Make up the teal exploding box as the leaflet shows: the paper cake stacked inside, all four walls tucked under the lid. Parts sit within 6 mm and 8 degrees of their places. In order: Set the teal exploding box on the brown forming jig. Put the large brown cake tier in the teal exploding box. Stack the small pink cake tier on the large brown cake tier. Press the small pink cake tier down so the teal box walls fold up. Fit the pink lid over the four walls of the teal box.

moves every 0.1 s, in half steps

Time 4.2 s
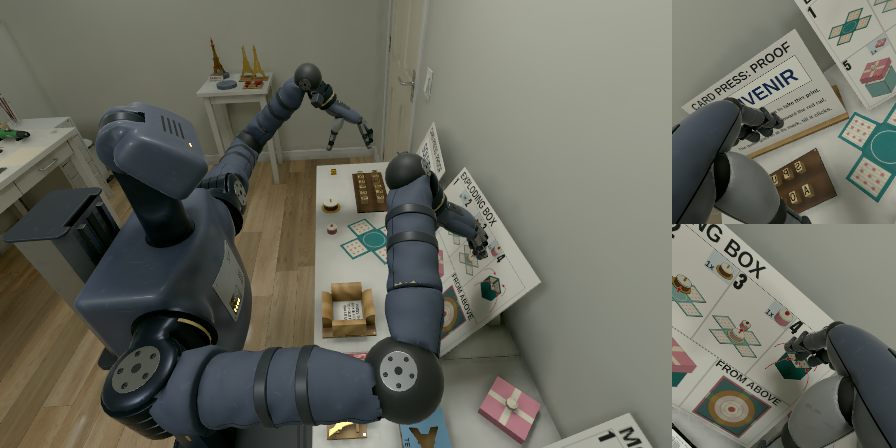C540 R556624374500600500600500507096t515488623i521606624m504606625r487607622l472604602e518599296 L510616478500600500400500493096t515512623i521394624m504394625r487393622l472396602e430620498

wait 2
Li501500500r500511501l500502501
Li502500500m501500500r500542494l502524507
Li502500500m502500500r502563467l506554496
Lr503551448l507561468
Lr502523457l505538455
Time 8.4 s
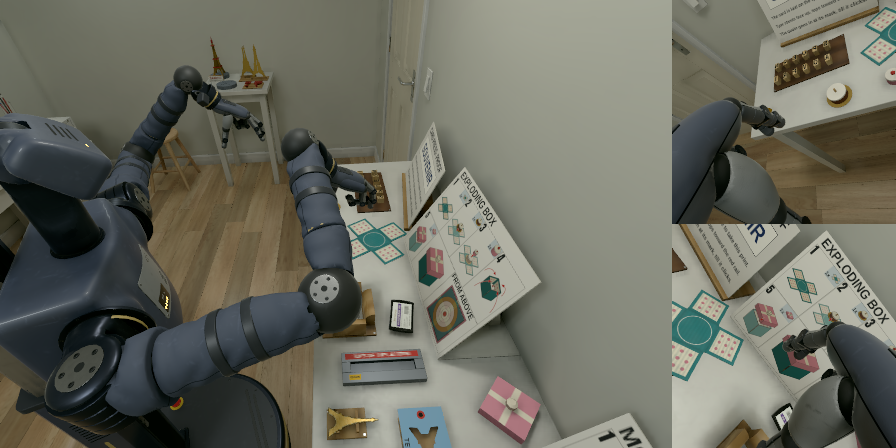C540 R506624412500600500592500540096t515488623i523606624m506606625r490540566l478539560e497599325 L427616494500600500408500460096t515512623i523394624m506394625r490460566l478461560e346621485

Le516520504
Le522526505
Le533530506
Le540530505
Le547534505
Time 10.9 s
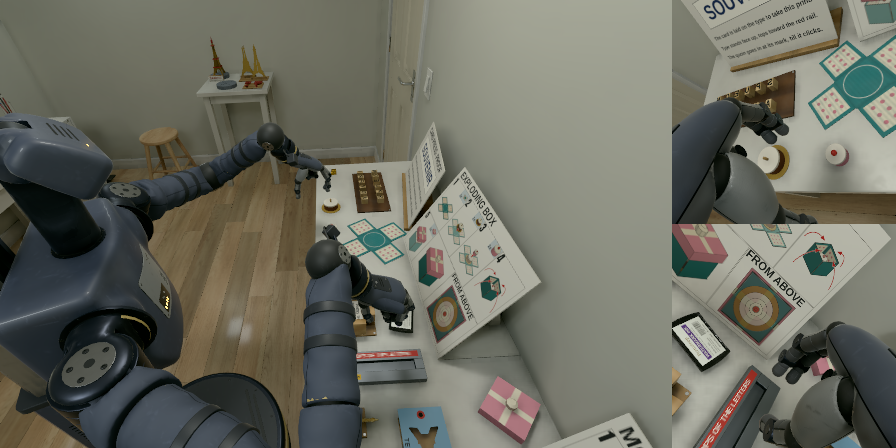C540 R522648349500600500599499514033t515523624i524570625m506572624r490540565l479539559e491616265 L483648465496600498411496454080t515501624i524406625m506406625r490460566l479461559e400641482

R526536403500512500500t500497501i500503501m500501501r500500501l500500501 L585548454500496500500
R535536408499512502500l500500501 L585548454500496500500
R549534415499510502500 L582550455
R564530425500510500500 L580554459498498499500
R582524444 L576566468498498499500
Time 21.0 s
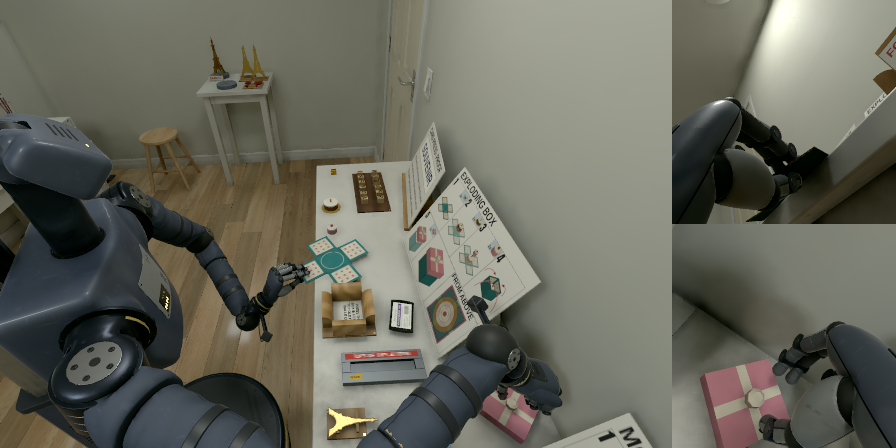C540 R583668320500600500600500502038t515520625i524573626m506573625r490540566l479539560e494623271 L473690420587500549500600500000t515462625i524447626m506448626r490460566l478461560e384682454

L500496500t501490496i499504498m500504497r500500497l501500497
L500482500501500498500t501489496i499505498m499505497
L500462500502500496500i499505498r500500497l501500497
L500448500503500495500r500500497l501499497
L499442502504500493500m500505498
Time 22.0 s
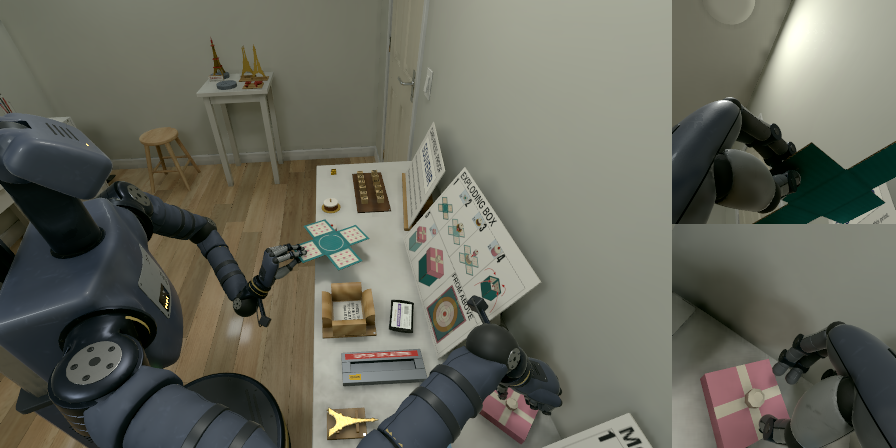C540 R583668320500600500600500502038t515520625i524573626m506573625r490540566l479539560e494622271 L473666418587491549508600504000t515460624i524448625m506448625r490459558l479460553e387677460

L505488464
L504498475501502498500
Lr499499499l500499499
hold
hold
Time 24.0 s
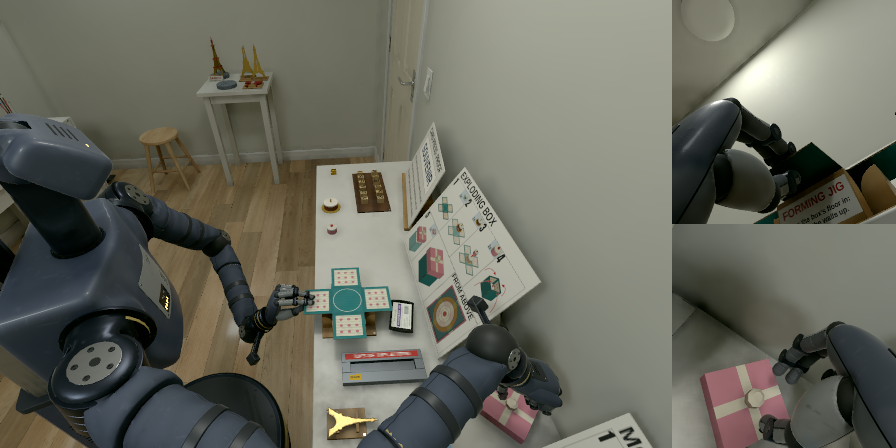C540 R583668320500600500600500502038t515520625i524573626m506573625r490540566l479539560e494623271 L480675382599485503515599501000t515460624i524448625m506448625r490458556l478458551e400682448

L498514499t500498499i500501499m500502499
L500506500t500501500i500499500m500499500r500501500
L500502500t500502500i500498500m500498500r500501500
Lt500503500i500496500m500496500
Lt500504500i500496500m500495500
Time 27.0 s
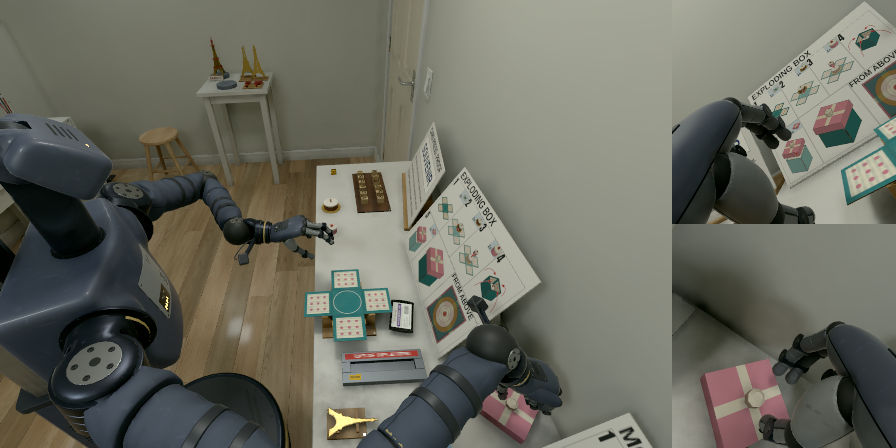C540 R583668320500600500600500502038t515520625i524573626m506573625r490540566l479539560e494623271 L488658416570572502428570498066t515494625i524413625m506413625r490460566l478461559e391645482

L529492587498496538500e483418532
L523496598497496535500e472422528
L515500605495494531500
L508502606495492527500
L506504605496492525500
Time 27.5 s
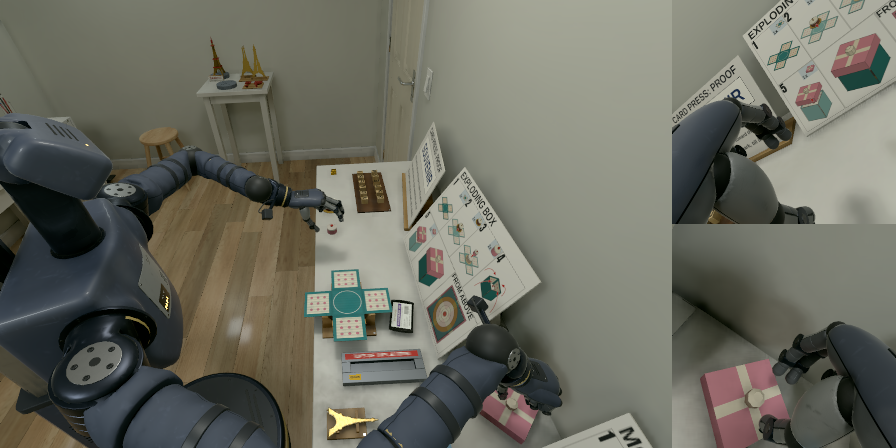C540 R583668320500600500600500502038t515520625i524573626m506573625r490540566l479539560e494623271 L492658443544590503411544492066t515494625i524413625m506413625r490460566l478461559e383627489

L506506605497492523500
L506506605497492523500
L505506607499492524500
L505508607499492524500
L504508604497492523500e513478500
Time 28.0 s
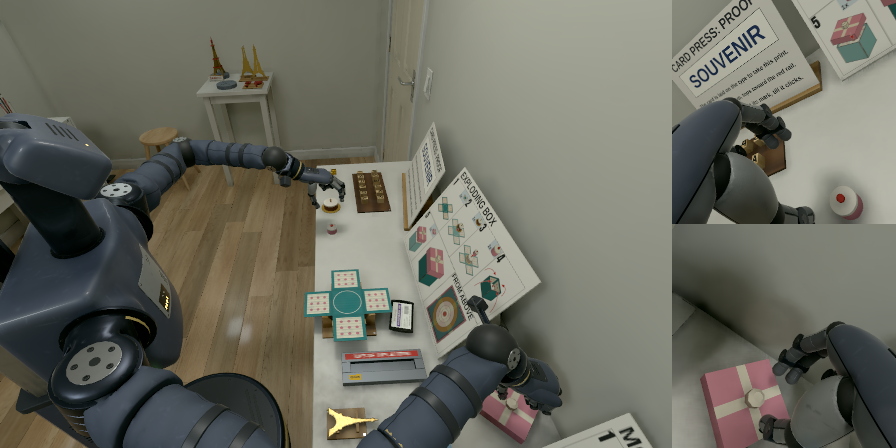C540 R583668320500600500600500502038t515520625i524573626m506573625r490540566l479539560e494623271 L492660473523597502404523485066t515494625i524413625m506413625r490460566l478461559e380621490

L504508604497494523500e523482499
L506508605499494524500
L505522598500492522500
L505536584500494518500
L502546551499496511500
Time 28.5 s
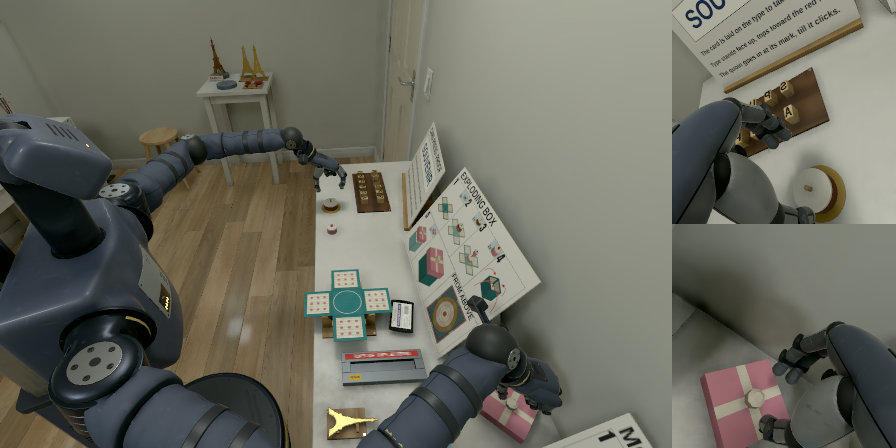C540 R583668320500600500600500502038t515520625i524573626m506573625r490540566l479539560e494623271 L493665500501600500402501478066t515494625i524413625m506413625r490460566l478461559e389620489

L501546516
L497530501
hold
hold
hold
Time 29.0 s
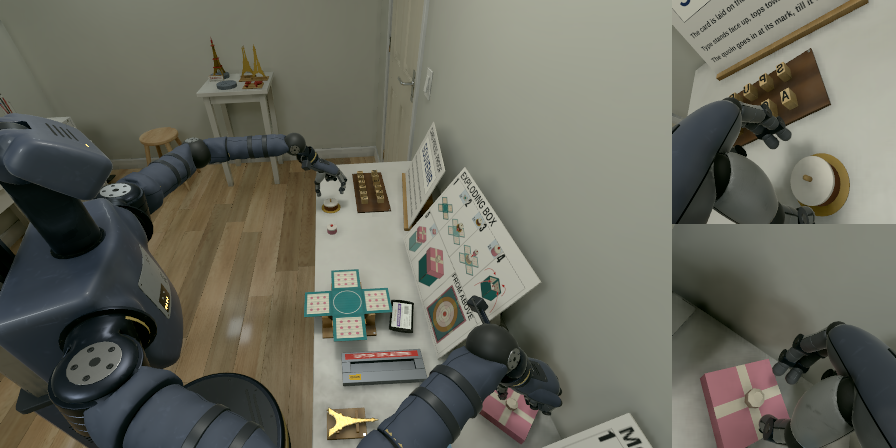C540 R583668320500600500600500502038t515520625i524573626m506573625r490540566l479539560e494623271 L493672502500600500403500478066t515494625i524413625m506413625r490460566l478461559e389622488

L501520498
L501542498
L499550497
L498548499t500496500i500505500m500504500
L498538499i500506500m500505500
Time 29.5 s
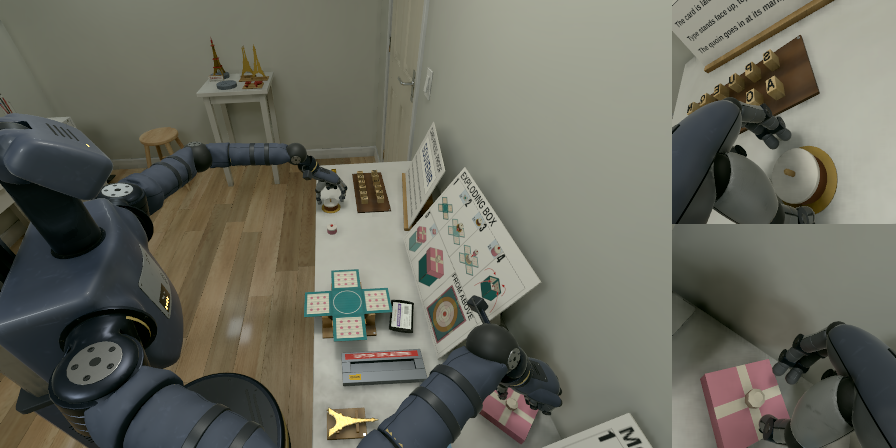C540 R583668320500600500600500502038t515520625i524573626m506573625r490540566l479539560e494623271 L493682502500600500403500477064t515493625i524414625m506413625r490460566l478461559e390625488

L501526498t500496500i500506500m500505500e501504498
L501512498t500496500i500505500m500505500e504494500
L500502500t500496500i500505500m500505500e500498500
Lt500496500i500505500m500505500
Lt500496500i500505500m500505500
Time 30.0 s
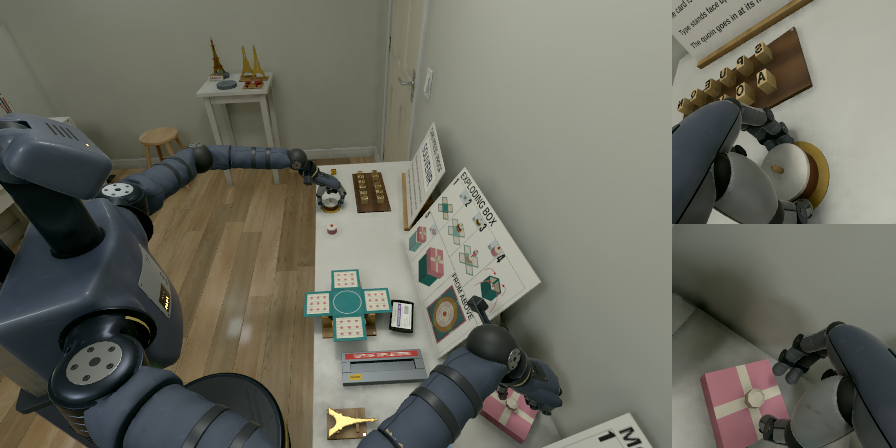C540 R583668320500600500600500502038t515520625i524573626m506573625r490540566l479539560e494622271 L493685502500600500403500477049t515487625i524423625m506422625r490460566l478461559e390626488

Lt500496500i500505500m500505500
Lt500499500i499500500m500501500
L500496500t500494499i499501500m500502499r500500499l501500499
L500476500t501492499i499502500m500502499r500500497l501500497
L500452500t500491499i500504500m500504499
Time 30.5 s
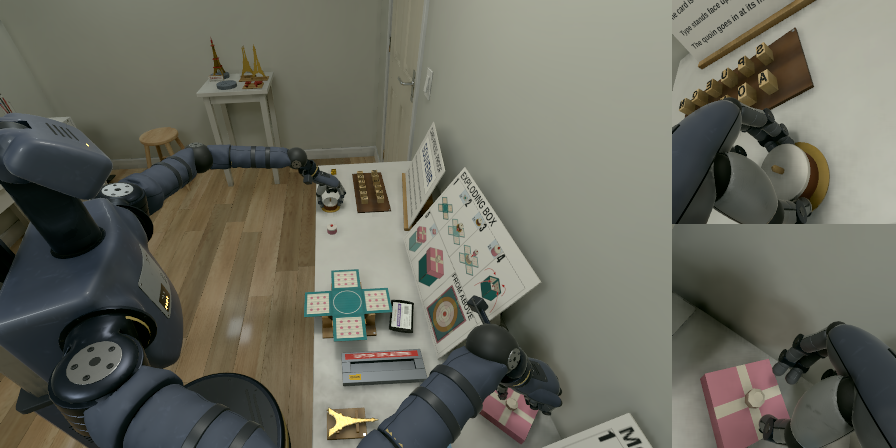C540 R583668320500600500600500502038t515520625i524573626m506573625r490540566l479539560e494623271 L493683502500600500403500477047t515485624i523424625m506423625r490460565l479461558e390625488

L499430497i500505499m500505499r500500497l501500497
L500420491r500500497l501500498
L503428465500502500500l500500498
L507448436500504500500r500500497l500499498
L507474413500504500500e504484500
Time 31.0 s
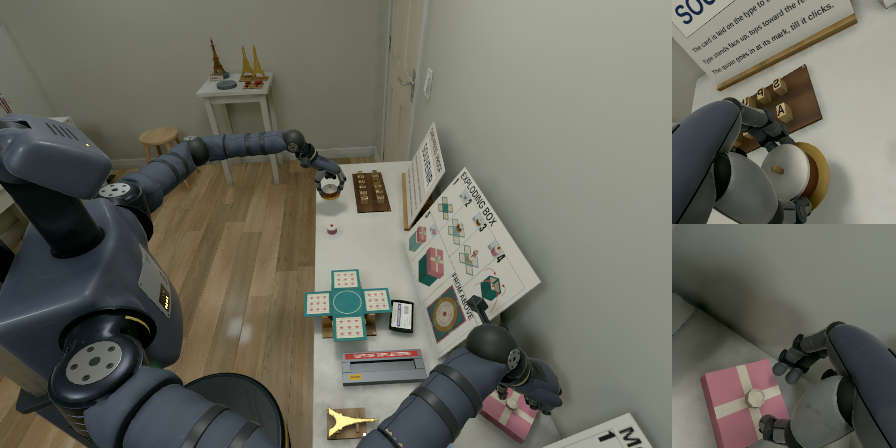C540 R583668320500600500600500502038t515520625i524573626m506573625r490540566l479539560e494623271 L493665494500600500402500479046t515485624i524425625m506424625r490460560l479461554e389620488

L507492400500504500500
L508500395499506502500r500499498l500499499
L510502395499506502500
L510502395500506500500
L509502394500506500500r500499499e538500488
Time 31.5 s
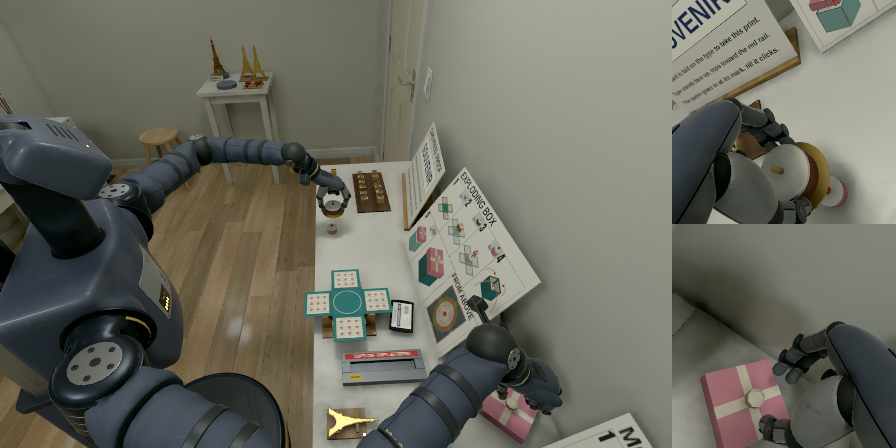C540 R583668320500600500600500502038t515520625i524573626m506573625r490540566l479539560e494623271 L496665466500600501401500484046t515485624i524425625m506424625r490459558l478459553e395619487

L508502395499506502500e541496487
L508502395e547496484
L508502395500504500500
L509498396500506500500
L508500395500506500500
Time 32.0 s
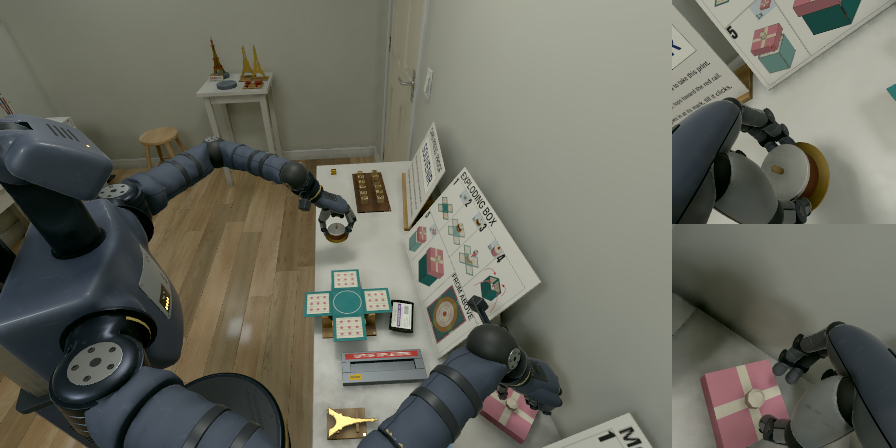C540 R583668320500600500600500502038t515520625i524573626m506573625r490540566l479539560e494623271 L499665437500600501401500488046t515485624i524425625m506424625r490458558l478459553e409619482

L508500395500506500500
L508502395500506500500e564498459
L509502394e564498455
L508500395500504500500e566502447
L508502395500506500500e563498445
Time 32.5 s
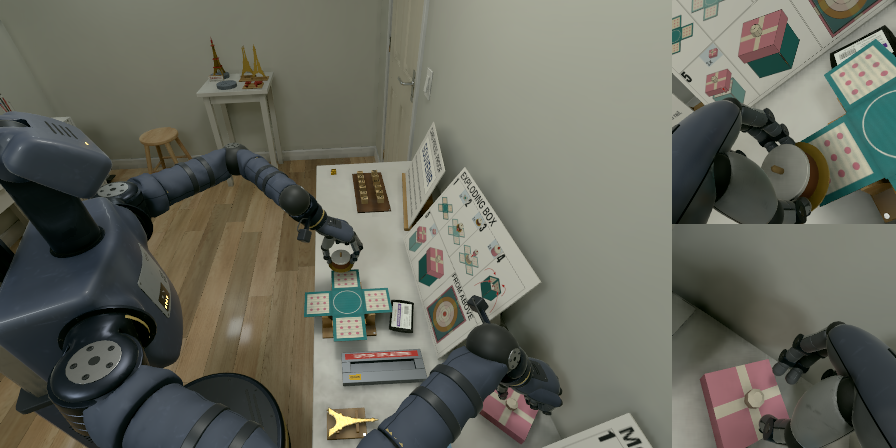C540 R583668320500600500600500502038t515520625i524573626m506573625r490540566l479539560e494622271 L501665407500600501400500493046t515485624i524425625m506424625r490458558l478459553e427620470

L508502398500506500500
L508500403498506499500
L506500420
L504500441500502500500
L502500470500502500500
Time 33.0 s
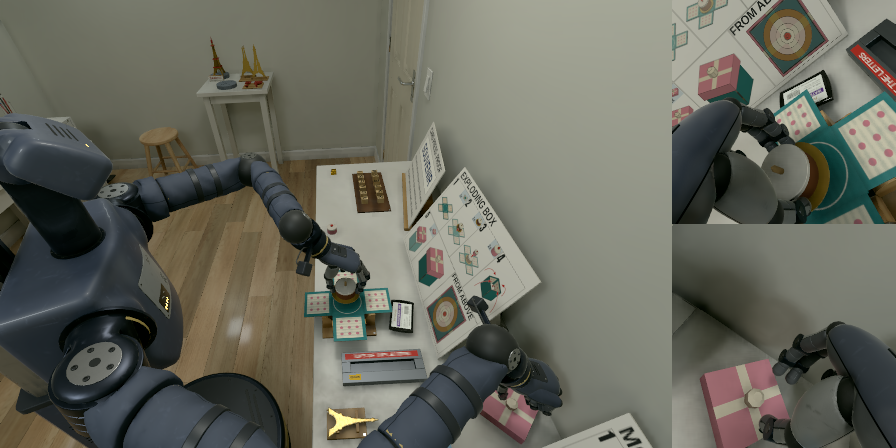C540 R583668320500600500600500502038t515520625i524573626m506573625r490540566l479539560e494623271 L503666384500600501400500497046t515485624i524425625m506424625r490458558l478459553e441620455

hold
hold
hold
L500514500
L501528498
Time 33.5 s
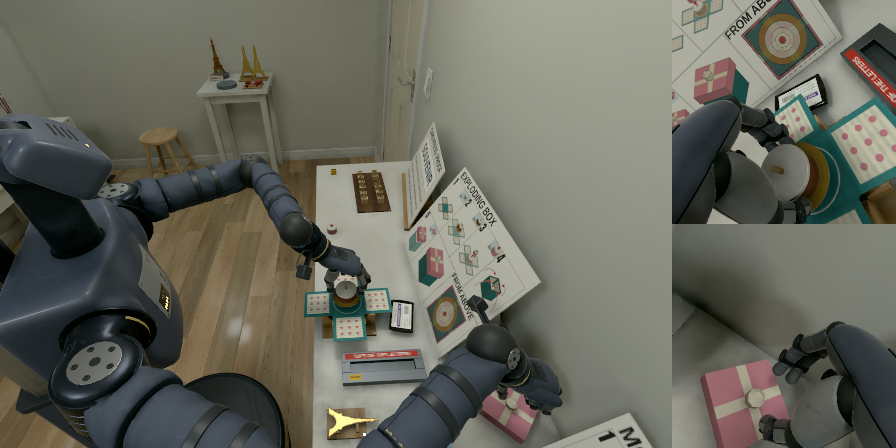C540 R583668320500600500600500502038t515520625i524573626m506573625r490540566l479539560e494623271 L504667383500600500400500498046t515485624i524425625m506424625r490458558l478459553e441621454

L501528498499500497500
L500522500t501494500i500503500m500503500
L500512500500500500500t500498500i500501500m500501500
L500504500t500501500i500499500m500499500
Lt500502500i500498500m500498500
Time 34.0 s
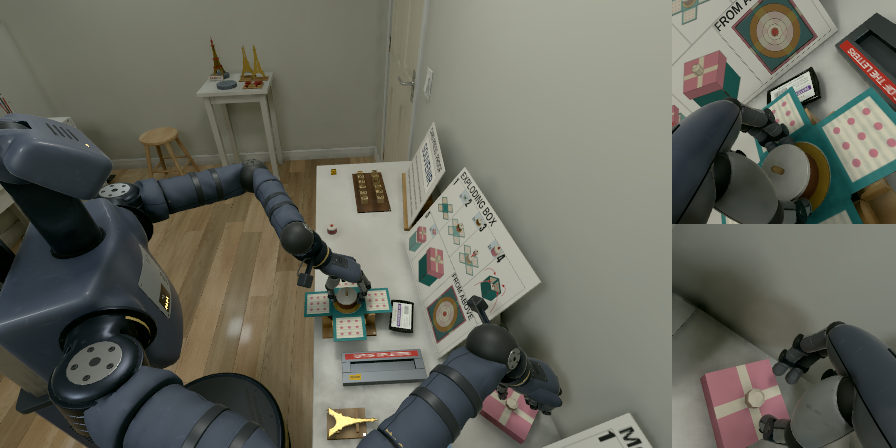C540 R583668320500600500600500502038t515520625i524573626m506573625r490540566l479539560e494623271 L504672382501600500400501498047t515486625i524424625m506423626r490458558l478459553e441624454

Lt500503500i500497500m500497500
Lt500504500i500496500m500496500
L500500500i500494500m500495500r500500503l500500502
Lt500501500r500501504l500500503
L500496500l500501503e502488501
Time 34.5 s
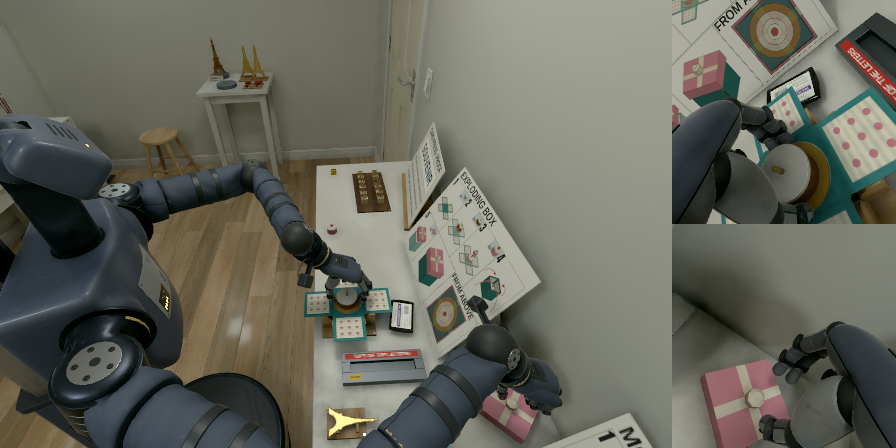C540 R583668320500600500600500502038t515520625i524573626m506573625r490540566l479539560e494623271 L504672382501600500400501498058t515491625i524418625m507417626r490459560l478459554e441624454

L500476500l500500503
L498452504r500500502l500500502
L496440520l500500502
L496444543t500496500i500504500m500505500r500500504l501502503
L493466573t500495500
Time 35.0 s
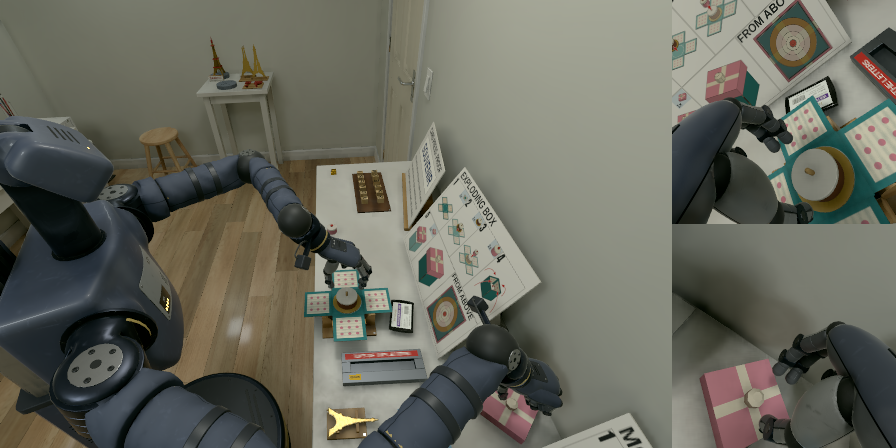C540 R583668320500600500600500502038t515520625i524573626m506573625r490540566l479539560e494623271 L503660387501600500400501498056t515489625i524418625m507418626r490459564l478460558e439617458

L489492598
L488504609t500496500i499502500m500502499l500500499e431502570
L488504609t500499500m500500499l500499500e431496563
L487504606
L487506606m500499500
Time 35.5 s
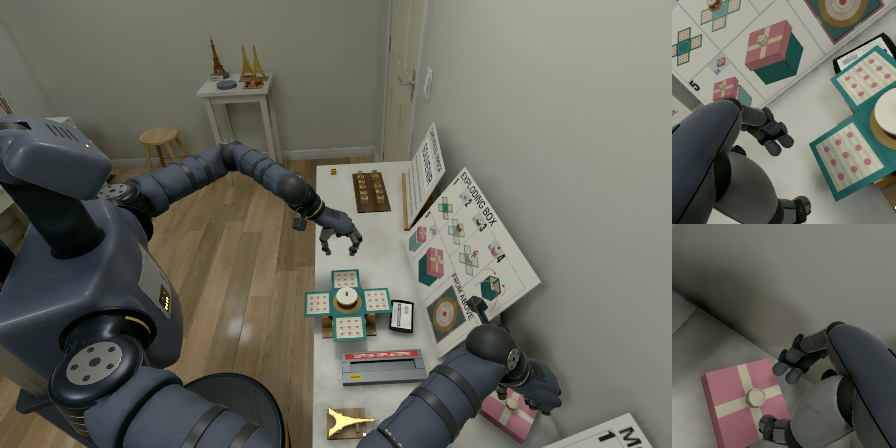C540 R583669320500600500600500502038t515520625i524573626m506573625r490540566l479539560e494623271 L500660416501600500400501498048t515485625i523422625m506422625r490459566l479461560e420618475

L491502608
L490504610
L488504609e437498530
L486504608e436496527
L487504606e440498523
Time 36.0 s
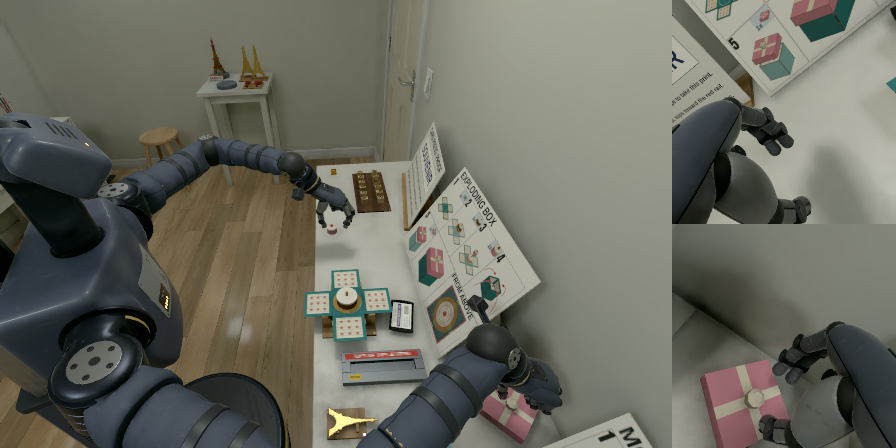C540 R583668320500600500600500502038t515520625i524573626m506573625r490540566l479539560e494622271 L496661446501600500400501498048t515485625i523422625m506421625r490459566l479460560e401618485

L490510605
L492530593
L491552572
L495560540
L498552512
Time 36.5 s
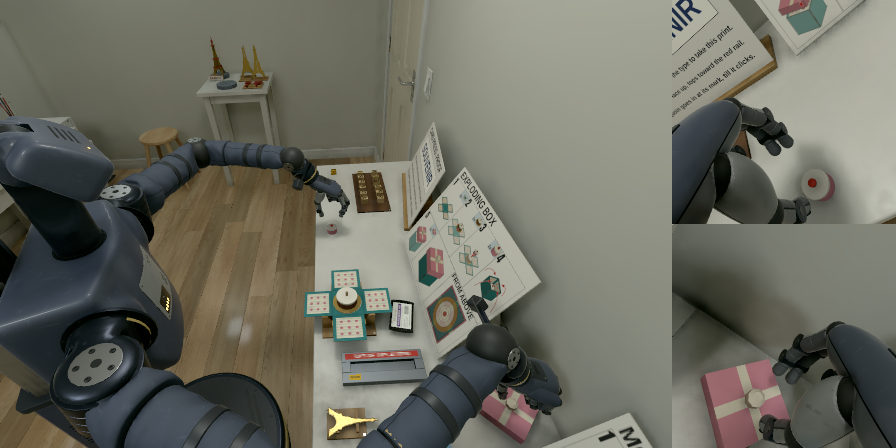C540 R583668320500600500600500502038t515520625i524573626m506573625r490540566l479539560e494623271 L494671467500600499400500498048t515485625i523422625m506421625r490459566l479460560e392622488

L500530500
L501510498
hold
hold
L497516501
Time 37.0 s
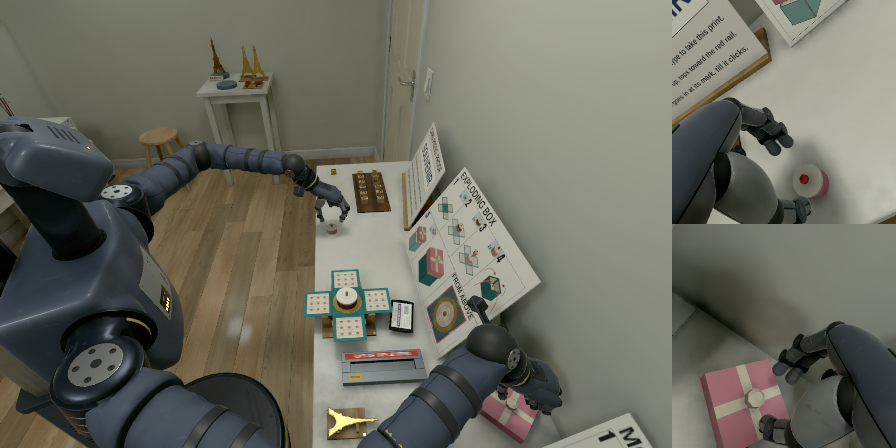C540 R583668320500600500600500502038t515520625i524573626m506573625r490540566l479539560e494623271 L494675467501600500400501498048t515485625i523422625m506421625r490459566l479460560e392624488

L497534501501498503500
L500540500
L501536498t500496500i500504500m500504501
L498530499t500495500i500505500
L498522499t500495500m500505500
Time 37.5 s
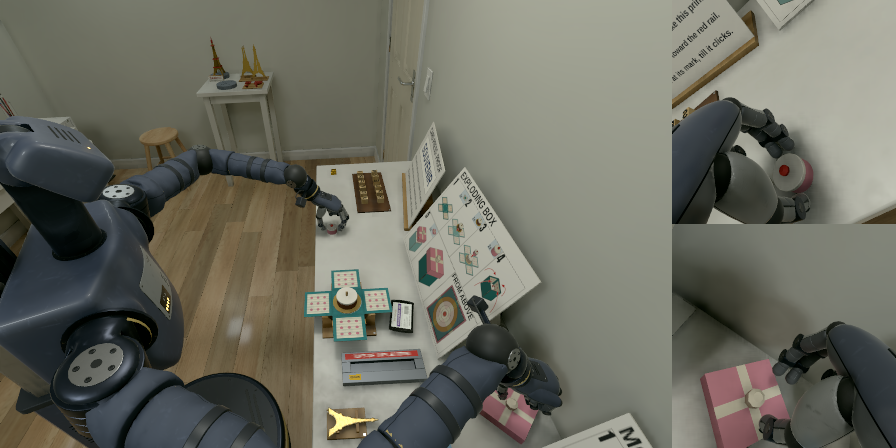C540 R583668320500600500600500502038t515520625i524573626m506573625r490540566l479539560e494623271 L494685467499600500400499497041t515481625i523426625m506425626r490459566l479460560e392627487

L500510500t500495500i500505500m500506500
L500504500t500496500i501505500m500506500
Lt500495500i500505500m500505500
Lt500495500i500505500m500506500
Lt500495500i500505500m500506500
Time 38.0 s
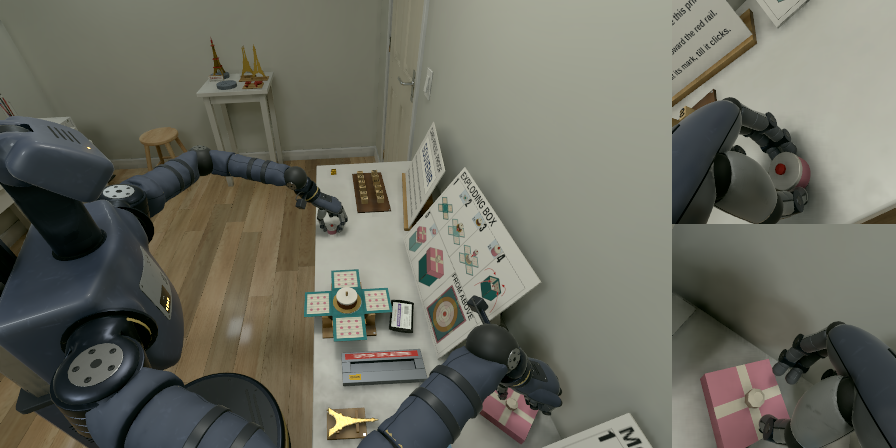C540 R583668320500600500600500502038t515520625i524573626m506573625r490540566l479539560e494623271 L494686467499600500400499497029t515476625i524432626m507432626r490459566l479460560e392628487

Lt500498500i500501500m500501500
L500496500t500493498i500501499m500502498r500500499l500500499
L500476500t500492498r500500497l500500497
L500454500t500491498i500504499m500505498
L500432500t501493499r500500497l501500497
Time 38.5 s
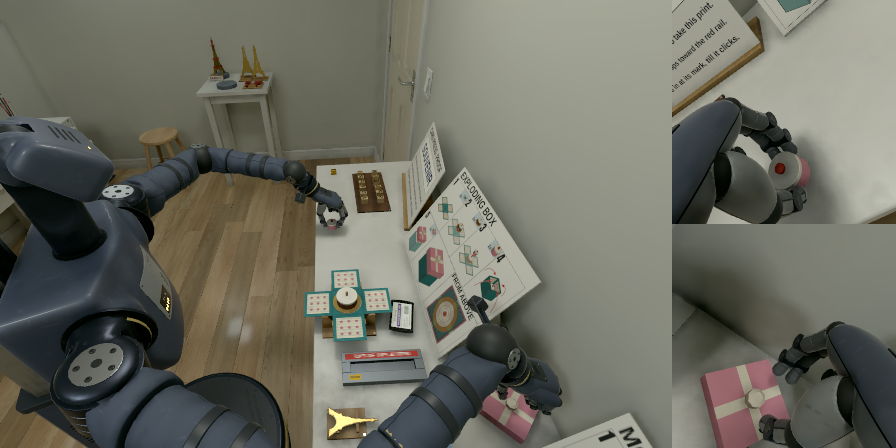C540 R583668320500600500600500502038t515520625i524573626m506573625r490540566l479539560e494623271 L494679467499600500400499497027t515475624i524433625m507432625r490459563l478460557e392626487

L498418499r500500497l501499498
L500414496e501466503
L501420485r500499498l500500498e509464500
L506440454
L510462421
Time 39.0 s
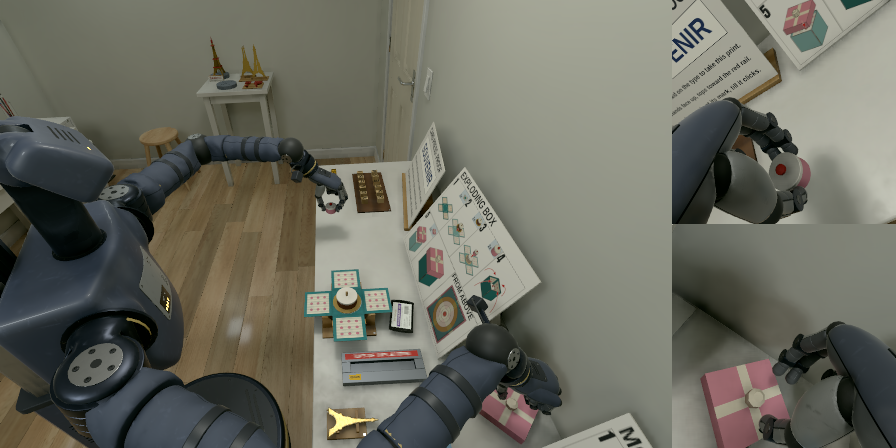C540 R583668320500600500600500502038t515520625i524573626m506573625r490540566l479539560e494623271 L494659460500600500400500497027t515476625i524433625m507433625r491459560l479460554e394618488

L512482405
L512494400
L511500397
L511500397e558490476
L510500399
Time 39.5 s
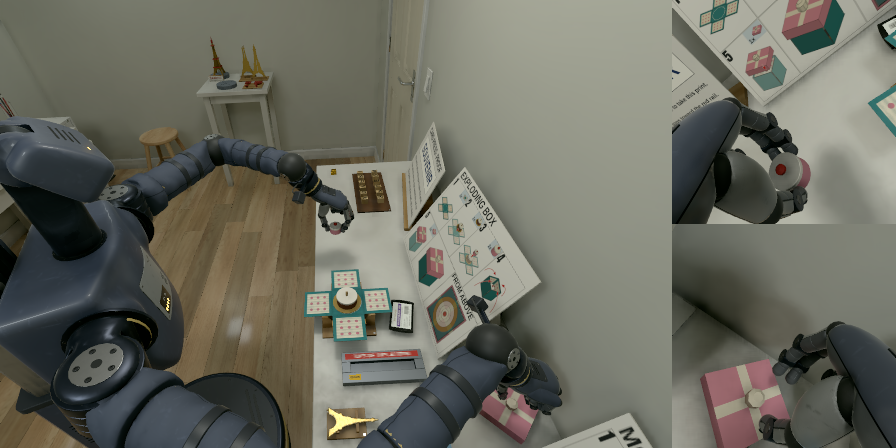C540 R583668320500600500600500502038t515520625i524573626m506573625r490540566l479539560e494623271 L498658432499600500400499497027t515476625i524433625m507433625r491458560l479460554e408617482

L511498397
L511498397498502499500
L511500397
L511500397
L511500397e567492441
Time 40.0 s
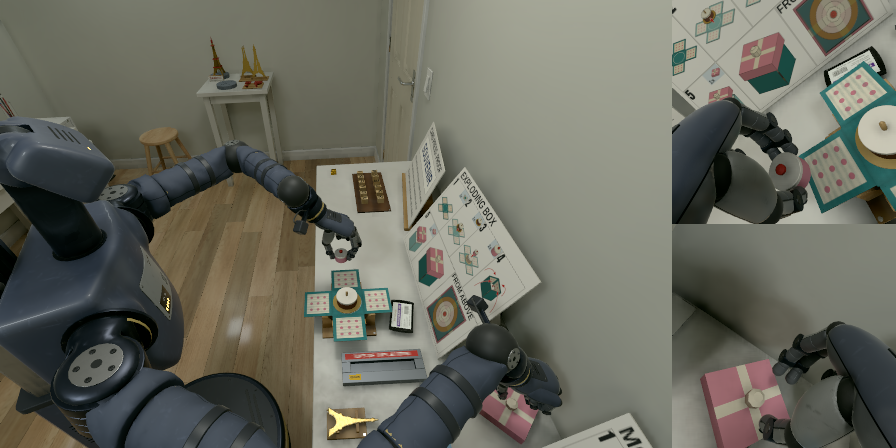C540 R583668320500600500600500502038t515520625i524573626m506573625r490540566l479539560e494623271 L501658404500600500400500498027t515476625i524433625m507433625r491458560l479460554e427617470

L510498399e562486438
L510498404501500498500
L507500422
L504500446
L502500471
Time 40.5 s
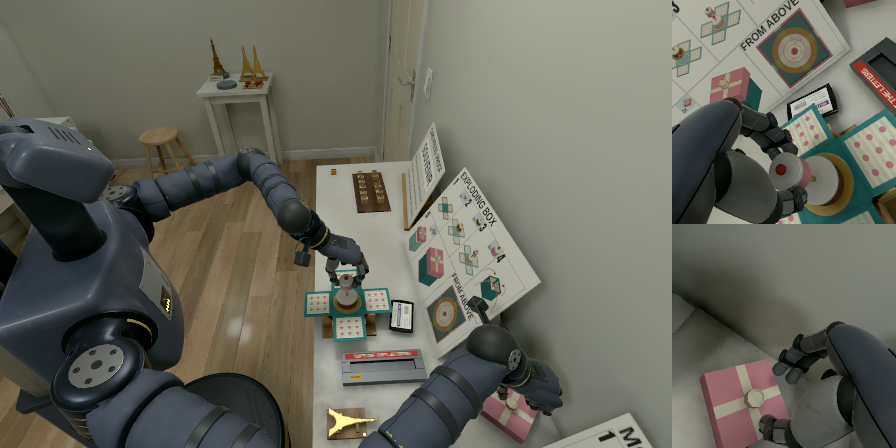C540 R583668320500600500600500502038t515520625i524573626m506573625r490540566l479539560e494623271 L504657383500600500400500498027t515476625i524433625m507433625r491458560l479460554e441615455

hold
hold
hold
L499512502497500501500
L499522502496500503500
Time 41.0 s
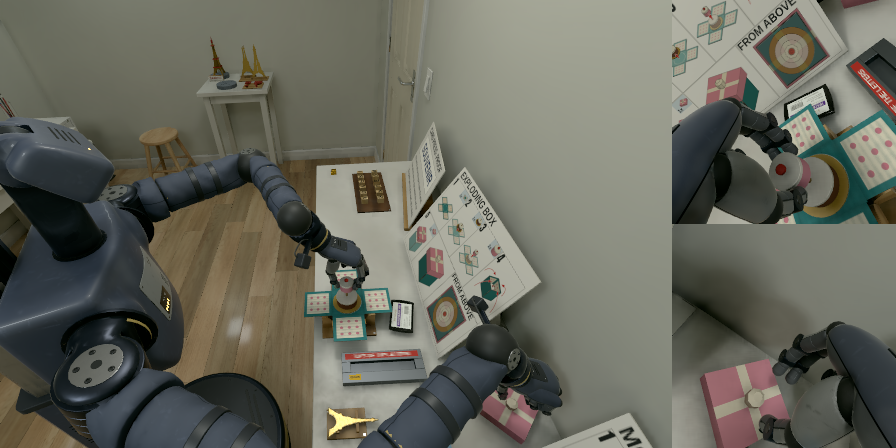C540 R583668320500600500600500502038t515520625i524573626m506573625r490540566l479539560e494623271 L504659383500600499400500497027t515476625i524433625m507433625r491458560l479460554e441616455

L499522502
L501518503
L500518500
L498516499
L500516500
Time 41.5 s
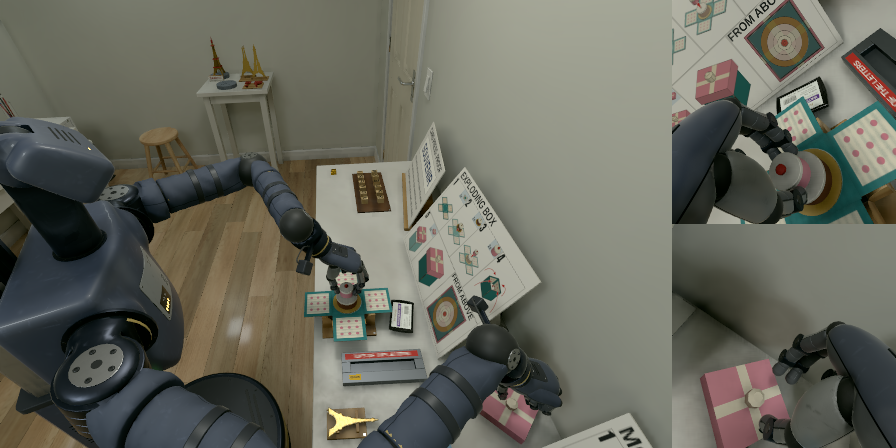C540 R583668320500600500600500502038t515520625i524573626m506573625r490540566l479539560e494623271 L504664383499600498400499498027t515476625i524433625m507433625r491458560l479460554e441619455

L500514500t501494499i499502500m500503500r500500499l500499500
L500510500t500498500i500501500m500501500l500499500
L500506500t500501500i500499500m500499500r500500501l500501500
Lt500502500i500498500m500498500r500500501l500501500
Lt500503500i500496500m500497500
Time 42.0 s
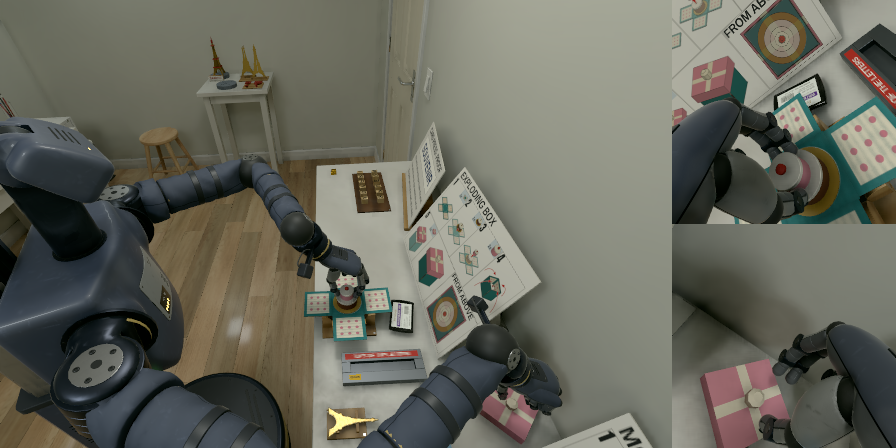C540 R583668320500600500600500502038t515520625i524573626m506573625r490540566l479539560e494623271 L504666383499600499400499498031t515478625i524432625m507431626r491459560l478460554e441621455

Lt500504500i500496500m500496500
Li500496500m500496500r500500501l500500501
Lt500501500r500501503l500500503
L498496499r500502503l501500504
L498486499r500501503l501500504
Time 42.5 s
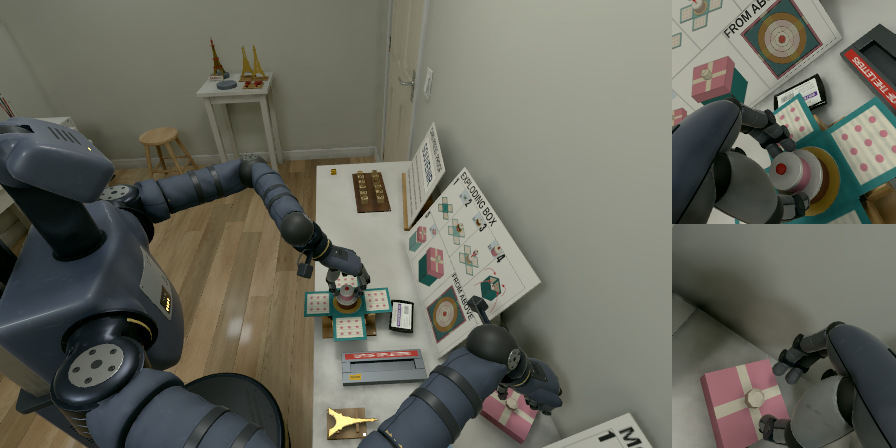C540 R583668320500600500600500502038t515520625i524573626m506573625r490540566l479539560e494623271 L504666383499600498400499497038t515480625i524427625m507427626r491460563l479461557e441621455

L500474500t500493500i500505500m499506500r499500503
L498470499501500494500t500490500i500509500m499509500e498480504
L498472499503500490500t500493499i499503500m500503499r500500501e501478503
L498484499i500503500m500504500r500500501
Lt500498499m500502499
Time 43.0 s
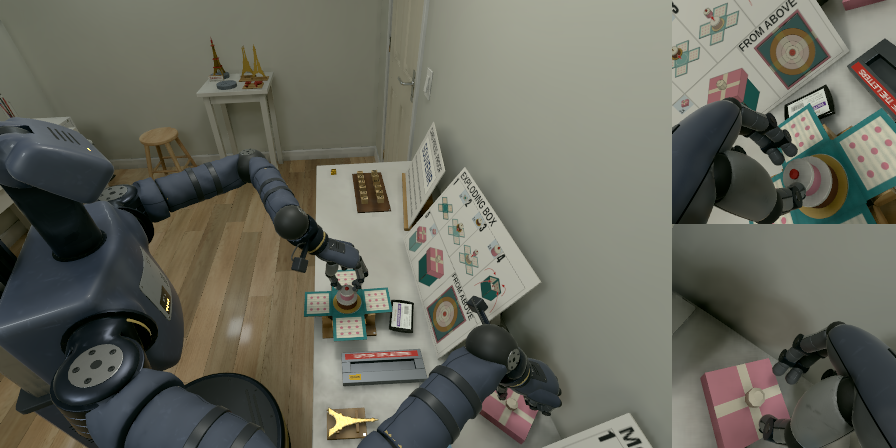C540 R583668320500600500600500502038t515520625i524573626m506573625r490540566l479539560e494624271 L504660383504600500400504498023t515472624i524433626m506434626r490460566l479461559e441617455

Lt500494499i500505499m500505499r500500499l500500499
Lt500497501i500505500m500504500r500500501l500501500
L500502500t500498500r500500501
Lt500499500i500502500m500501500r500499500
L500508500t499500500r500499500
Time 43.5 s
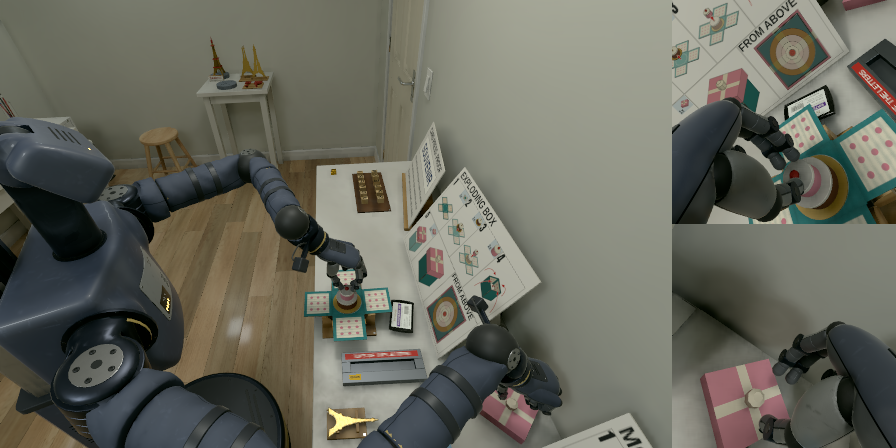C540 R583668320500600500600500502038t515520625i524573626m506573625r490540566l479539560e494623271 L504660383504600500400504498014t516468624i524439625m506438625r490460566l479461559e441617455

L500514500t499500500r500500499
L499518502r500501500
L499518502
L500520500
L500524500
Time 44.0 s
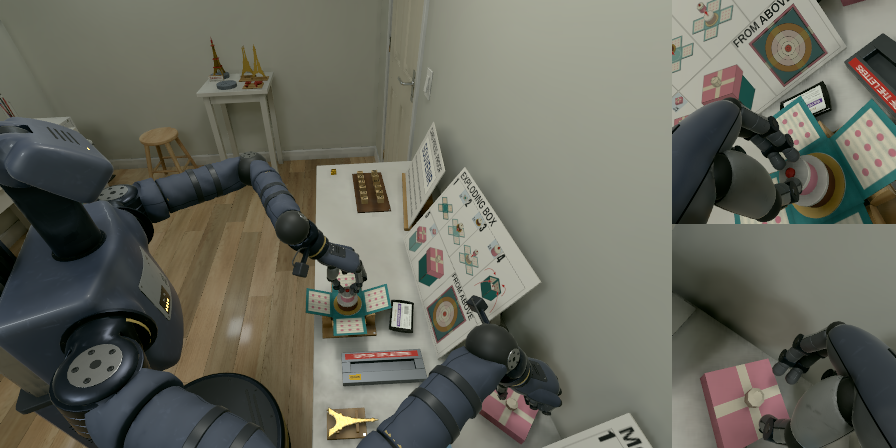C540 R583668320500600500600500502038t515520625i524573626m506573625r490540566l479539560e494623271 L504664382504600500400504498013t514466624i524439625m506438625r490460566l479462559e441619455

L500528500t501501501l500499500
L500528500t501499500i500501500m500501500
L500528500t501497499i499502499m500502499r500500498l500499498
L502530501r500500497
L502532501r500500497l501500497
